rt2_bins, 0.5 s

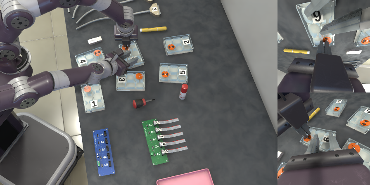R 388 494 843, 23 85 -47, 97 -26 0, 34. L 334 548 842, -8 15 -98, -87 -50 -1, 5. Camera 783 -156 2027, -22 39 -89, 87 49 1

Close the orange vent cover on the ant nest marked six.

0 127 128 128 128 128 128 163 118 123 128 128 128 128 235
